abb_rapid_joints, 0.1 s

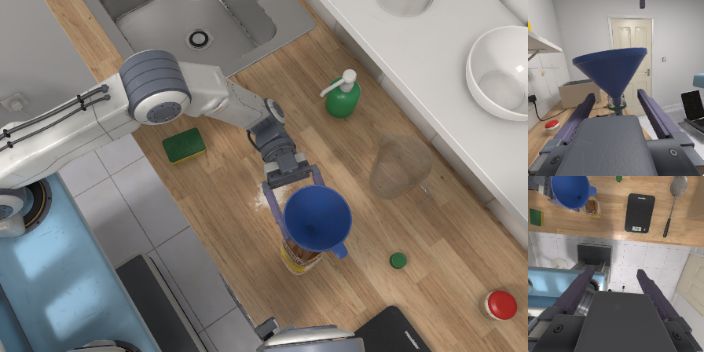R joints 28 -8 89 0 99 -28, 521 -315 530, 0 0 -100, 0 -100 0, 80. L joints -13 64 84 91 97 -149, 699 -156 270, -26 -96 11, -97 26 0, 80. Torso joints 874. Camera 504 -276 1094, 21 28 -94, 82 -57 1
T_ROB_R: MoveAbsJ [28.3,-7.7,89.0,0.0,98.6,-28.3], vmax, fine, tool0;
T_ROB_R: g_MoveTo 80.0;
T_ROB_L: MoveAbsJ [-12.6,64.4,84.3,91.2,96.6,-148.6], vmax, fine, tool0;
T_ROB_L: g_MoveTo 80.0;
Set_torso [874.1];

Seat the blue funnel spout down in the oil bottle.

T_ROB_L: MoveAbsJ [-7.0,65.3,82.7,86.6,99.5,-147.9], vmax, fine, tool0;
